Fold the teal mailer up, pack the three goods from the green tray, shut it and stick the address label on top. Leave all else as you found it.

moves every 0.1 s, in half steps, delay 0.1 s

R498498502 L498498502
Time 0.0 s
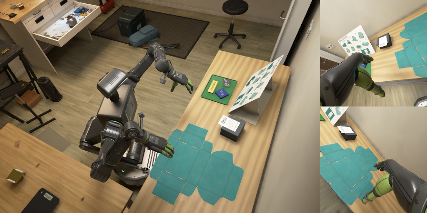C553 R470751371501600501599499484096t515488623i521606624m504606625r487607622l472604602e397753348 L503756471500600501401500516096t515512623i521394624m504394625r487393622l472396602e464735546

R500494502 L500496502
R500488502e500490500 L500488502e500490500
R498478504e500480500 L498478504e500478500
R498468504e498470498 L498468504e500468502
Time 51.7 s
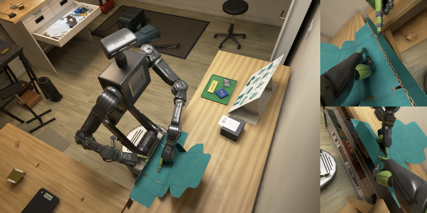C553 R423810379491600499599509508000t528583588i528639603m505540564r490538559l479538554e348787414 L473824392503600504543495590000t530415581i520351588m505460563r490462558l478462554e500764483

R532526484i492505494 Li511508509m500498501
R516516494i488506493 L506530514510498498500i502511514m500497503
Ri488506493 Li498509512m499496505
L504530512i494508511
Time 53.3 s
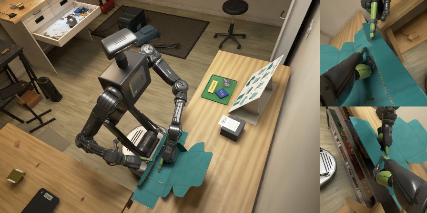C553 R422810378492600499599509511000t528583588i520647592m505540564r490538559l479538554e345785414 L474825391502600503541497591000t530415581i527353592m505458562r490462558l478462554e501764484

R421494459498476514500i512503495e478470488 Lm501502502
R437496433498474514500i505499502 Lm501503503
R457498415498476512500i499497505 Li508513513m500503504
R469500408498478510500 Li507513513m500501504
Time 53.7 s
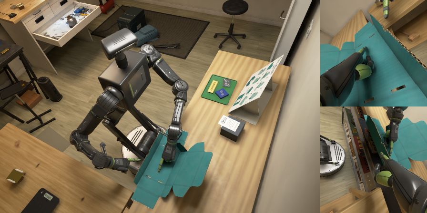C553 R405808367483598495594517528000t528583588i530648591m505540564r490538559l479538554e342778407 L474825391502600503540497592000t530415581i528353592m506461564r490462558l478462554e501764484

R475500406496478510500i498498503 Li506513513m500498503
R477498412496480508500i499498503 Li505512513m500495501
R487498446498488506500 Li504512513m499494501
R496498484498496502500i499499501 Li503512513m499494502
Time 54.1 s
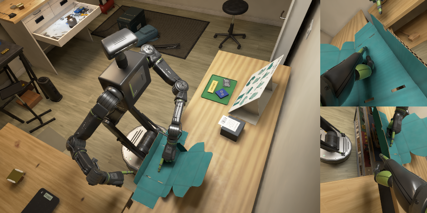C553 R399808349479597491588523541000t528583588i527646595m505540564r490538559l479538554e345772396 L474825391502600503540497592000t530415581i528353592m506461564r490462558l478462554e501764484

Lm500494502
Ri500501498 Li502512513m500497504
R506500496i501503496 Li501512513m501500505
R532500478500494500500 Li500512513m501502506
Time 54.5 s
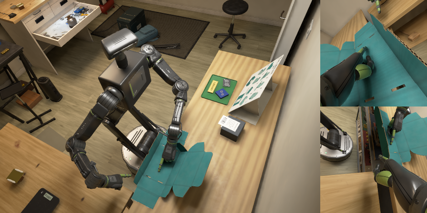C553 R399808347478597489587524542000t528583588i526643598m505540564r490538559l479538554e346771395 L474824392502600503540496591000t530415581i528353591m505457562r490462558l478462554e501764484

R563498461500488500500 Lm501502506
R581494457500484500500 Li501512513m501502505
R584492465500482500500 Lm500501505
R586496485500480500500i499505494 Li503512513m499499503
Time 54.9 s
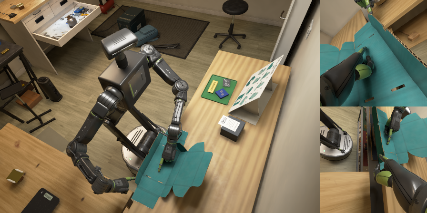C553 R412807339479597488583524551000t528583588i528644597m505540564r490538559l479538554e356763380 L474824392502600503541496591000t530415581i526352591m507462565r490462558l478462554e501764484

R586502507500480498500i497505494e545460453 Li504512513m498497502
R578508531500478498500i495504493 Lm498495500
R561516553500478498500i495504493 Li505512513m498494501
R533522570500482498500i498504493 Lm499494501
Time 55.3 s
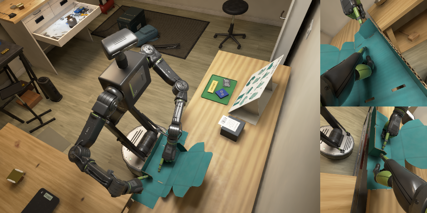C553 R430809341481597484573525564000t528583588i524647593m505540564r490538559l479538554e364758373 L474824391502600503541497591000t530415581i528353591m504460563r490462558l478462554e501764484

R505524574500488498500i503504494 Li503512513m501496503
R495514548i509504494 Lm502499504
R500502510500498500500i512503494 Li501511513m503502506
R513486462i512500498 Li501511513m503502506
